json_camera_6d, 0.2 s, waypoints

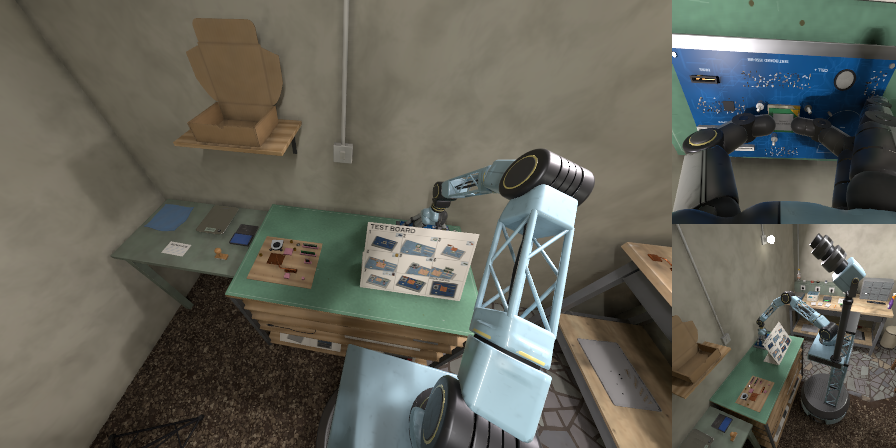R 457 48 1145, -1 67 74, -99 -12 9, 18, tips 0 -23 158, 30 111 168, 0 19 160, -30 111 168. Base. Head 15 48. Camera 1741, 0 -67 -74
{"arm": {"position": [0.457, 0.048, 1.145], "rotation": [-0.146, 0.732, -0.665, -0.989, -0.116, 0.090], "gripper": 0.018, "thumb": [0.000, -0.023, 0.158], "index": [0.030, 0.111, 0.168], "middle": [0.000, 0.019, 0.160], "ring": [-0.030, 0.111, 0.168]}, "base": [0.000, 0.000, 0.000], "head": [0.260, 0.836]}

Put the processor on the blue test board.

{"arm": {"position": [0.457, 0.050, 1.146], "rotation": [-0.145, 0.734, -0.664, -0.989, -0.115, 0.088], "gripper": 0.004, "thumb": [0.000, -0.021, 0.157], "index": [0.030, 0.116, 0.164], "middle": [0.000, 0.016, 0.158], "ring": [-0.030, 0.110, 0.168]}, "base": [0.000, 0.000, 0.001], "head": [0.260, 0.836]}
